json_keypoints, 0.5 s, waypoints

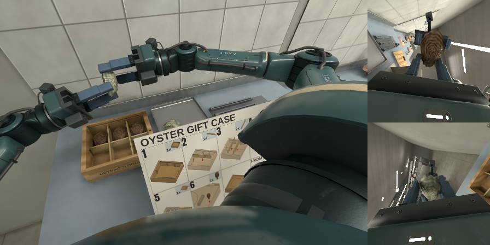R 506 -173 350, 41 91 -8, 41 -26 -87, 50. L 472 -153 327, -23 -96 16, -45 25 86, 38. Base. Head -42 46. Camera 89 -54 577, 52 -47 -72, -67 -74 0
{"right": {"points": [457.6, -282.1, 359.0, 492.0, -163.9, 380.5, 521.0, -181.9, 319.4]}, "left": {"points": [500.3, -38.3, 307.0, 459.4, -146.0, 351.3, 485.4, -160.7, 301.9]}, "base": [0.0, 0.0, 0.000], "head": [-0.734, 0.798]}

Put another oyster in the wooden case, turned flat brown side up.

{"right": {"points": [456.1, -285.4, 359.4, 486.8, -164.9, 388.9, 523.1, -187.4, 312.2]}, "left": {"points": [500.1, -38.1, 306.4, 467.8, -150.7, 334.5, 476.8, -155.8, 317.3]}, "base": [0.0, 0.2, 0.000]}
